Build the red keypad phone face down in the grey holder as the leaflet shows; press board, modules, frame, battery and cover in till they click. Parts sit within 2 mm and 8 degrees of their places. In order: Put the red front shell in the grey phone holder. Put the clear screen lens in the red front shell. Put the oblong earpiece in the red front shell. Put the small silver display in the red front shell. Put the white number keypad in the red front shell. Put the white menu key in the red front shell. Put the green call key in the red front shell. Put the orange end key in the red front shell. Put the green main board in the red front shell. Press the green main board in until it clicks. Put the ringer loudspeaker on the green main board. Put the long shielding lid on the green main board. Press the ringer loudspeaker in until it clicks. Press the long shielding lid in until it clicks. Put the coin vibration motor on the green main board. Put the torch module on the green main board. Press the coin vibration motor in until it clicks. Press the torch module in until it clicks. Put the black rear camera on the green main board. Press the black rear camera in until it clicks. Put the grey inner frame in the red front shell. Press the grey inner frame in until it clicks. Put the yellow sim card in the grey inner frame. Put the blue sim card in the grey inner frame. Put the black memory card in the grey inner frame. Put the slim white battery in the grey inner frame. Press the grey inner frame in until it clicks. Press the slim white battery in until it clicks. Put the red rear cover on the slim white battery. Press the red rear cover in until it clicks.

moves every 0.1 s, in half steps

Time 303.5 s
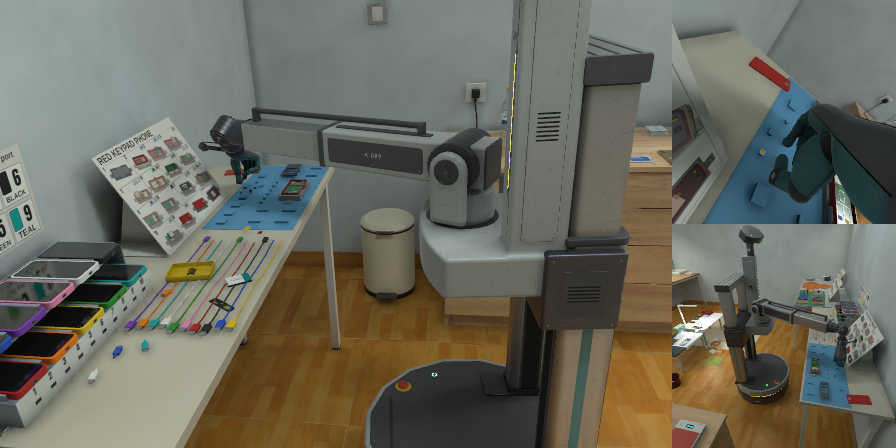C524 R416649674501600500523500597000t518534604i518562605m506536587r491531578l482532570e434600633

R481530506498496502500
R481532506
R489526504
R494522501
R498518500
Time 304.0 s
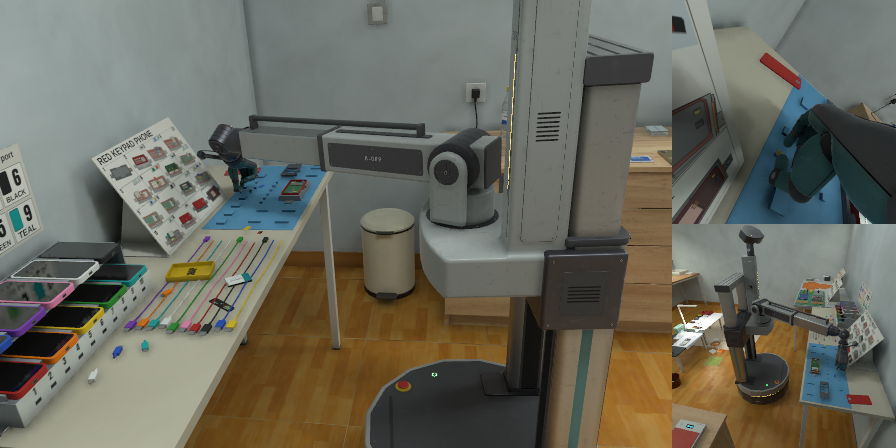C524 R412657676500600499521501598000t518534604i518562605m506536587r491531578l482532570e431606634

R498510500
hold
hold
Rt500503500i501497499
Rt500505500i501495499
hold
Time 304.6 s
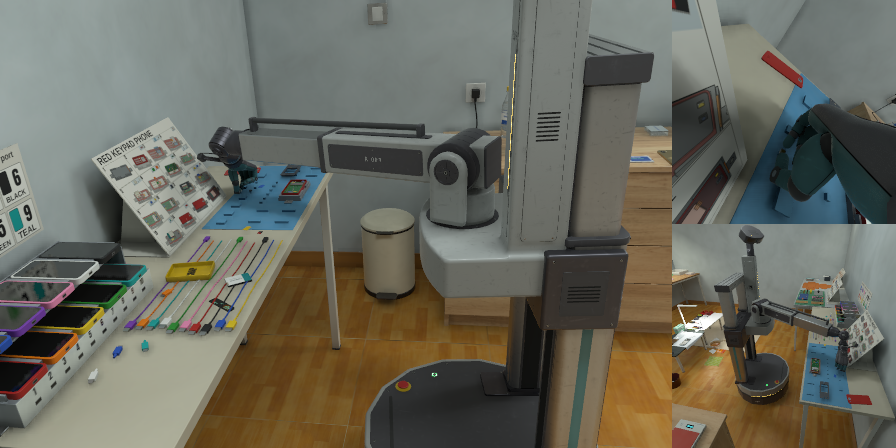C524 R412658676500600499521501598000t518537604i519559604m506536587r491531578l482532570e431607635

Ri501495499
Ri501495499
hold
Rt500499498i500499499m500500499
Rt500502497i500498498m500499496r501499496l501500497
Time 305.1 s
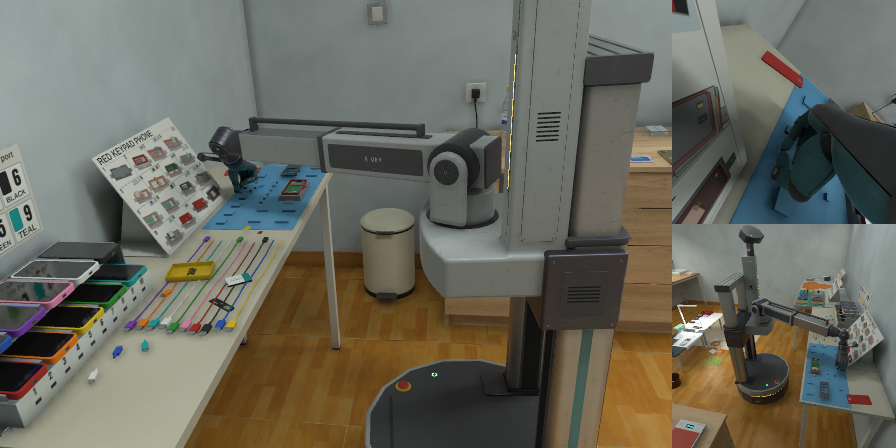C524 R412658676500600499521501598000t518538604i520555603m506536586r491531578l482532570e431607635

Rm500498496l502499496
Rt500504499i500496498m500498496r500499496
Rm501498496r500499496l502499496
Rm501498496r500499496l501499496
Rm500499496r500499496
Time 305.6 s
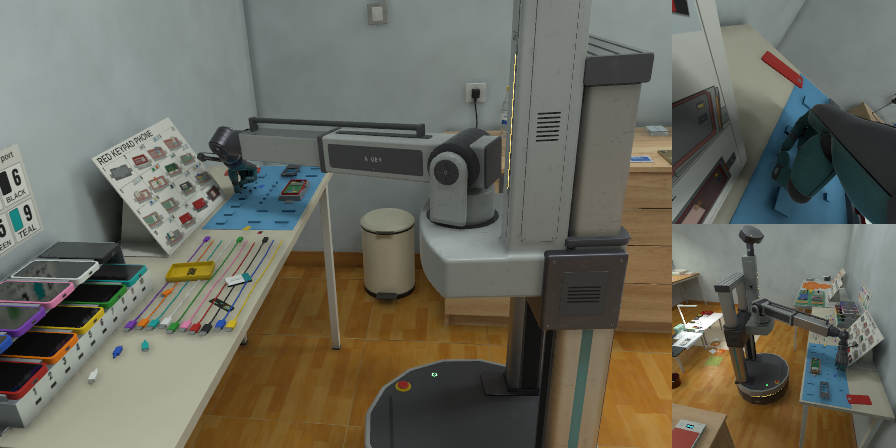C524 R412658676500600500521501598000t517538604i519555603m507533580r492530572l483530564e431607635

Rm500499496r500499496l501500497
Rm500499496r500499496
hold
Rm500500497r500500496l500501498
hold
R500500500
Rm500500498r500500497
